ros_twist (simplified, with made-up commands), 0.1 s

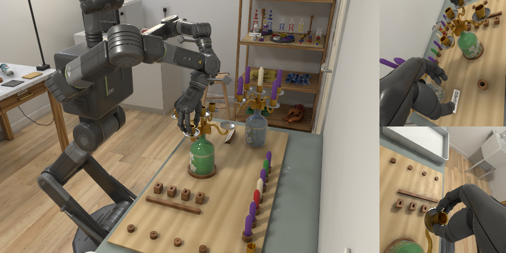R 446 -115 1026, 0 6 -100, -34 -94 -5, 24, tips 14 25 125, 24 63 126, 6 65 126, -10 43 56, -22 42 51. L 378 258 1056, 0 0 -100, -64 77 0, 45, tips 15 -16 124, 24 -76 125, 6 -77 125, -10 -40 66, -22 -39 59. Base. Camera 805 -1046 1571, -32 82 -48, 93 36 -2

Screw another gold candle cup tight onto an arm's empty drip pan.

right_twist: {linear: {x: -0.001, y: 0.010, z: 0.000}, angular: {x: 0.03, y: -0.04, z: 1.98}}
right_gripper: {position: 0.034}
right_thumb: {thumb_x: 0.000, thumb_y: -0.044, thumb_z: 0.000}
right_index: {index_x: 0.000, index_y: 0.070, index_z: 0.000}
right_middle: {middle_x: 0.000, middle_y: 0.056, middle_z: -0.009}
right_ring: {ring_x: 0.001, ring_y: -0.012, ring_z: 0.023}
right_little: {little_x: 0.000, little_y: 0.000, little_z: 0.000}
left_twist: {linear: {x: 0.000, y: 0.000, z: 0.000}, angular: {x: 0.00, y: 0.00, z: 0.00}}
left_gripper: {position: 0.045}
left_thumb: {thumb_x: 0.000, thumb_y: 0.000, thumb_z: 0.000}
left_index: {index_x: 0.000, index_y: 0.000, index_z: 0.000}
left_middle: {middle_x: 0.000, middle_y: 0.000, middle_z: 0.000}
left_ring: {ring_x: 0.000, ring_y: 0.000, ring_z: 0.000}
left_little: {little_x: 0.000, little_y: 0.000, little_z: 0.000}
cmd_vel: {linear: {x: 0.000, y: 0.000}, angular: {z: 0.00}}
